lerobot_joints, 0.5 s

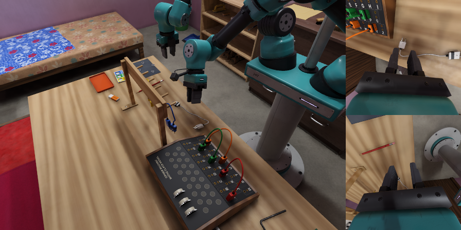R joints 15 23 118 -32 38 -73, 505 -449 163, 0 0 -100, -99 12 0, 32. L joints -41 60 98 -61 54 77, 608 -138 125, 35 35 -87, -12 -90 -41, 24. Camera 1038 347 689, -39 -59 -71, -80 60 -5
{"right_j1.pos": 14.8, "right_j2.pos": 23.0, "right_j3.pos": 117.6, "right_j4.pos": -32.2, "right_j5.pos": 38.4, "right_j6.pos": -72.8, "right_grip.pos": 34, "left_j1.pos": -40.6, "left_j2.pos": 59.6, "left_j3.pos": 98.5, "left_j4.pos": -61.0, "left_j5.pos": 53.7, "left_j6.pos": 77.0, "left_grip.pos": 26}

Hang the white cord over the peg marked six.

{"right_j1.pos": 14.8, "right_j2.pos": 23.0, "right_j3.pos": 117.6, "right_j4.pos": -32.2, "right_j5.pos": 38.3, "right_j6.pos": -72.8, "right_grip.pos": 34, "left_j1.pos": -34.1, "left_j2.pos": 43.9, "left_j3.pos": 109.8, "left_j4.pos": -54.6, "left_j5.pos": 36.4, "left_j6.pos": 70.5, "left_grip.pos": 26}
